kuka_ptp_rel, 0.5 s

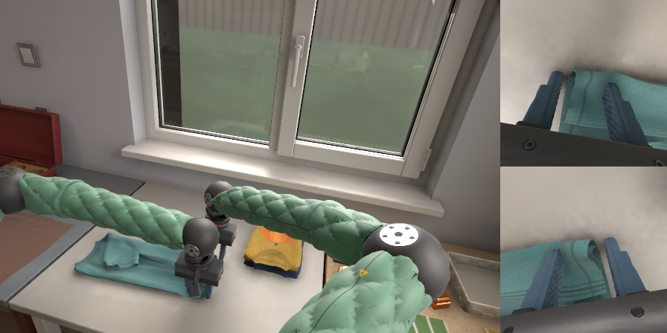R joints 112 42 -120 103 -69 74 52, 763 -204 16, -12 5 -99, 0 -100 -5, 42. L joints 92 8 -92 103 84 -91 95, 641 -207 15, 13 5 -99, 0 100 5, 42. Torso joints 464. Base. Camera 104 -405 686, 88 15 -46, 20 -98 7

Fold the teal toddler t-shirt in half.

R: PTP_REL {A1 -0.03, A2 -0.06, A3 -0.13, A4 -0.01, A5 -0.19, A6 0.04, A7 0.09}
R: GRIP(35.8)
L: PTP_REL {A1 0.01, A2 -0.18, A3 -0.04, A4 -0.30, A5 0.14, A6 -0.15, A7 -0.16}
L: GRIP(35.6)
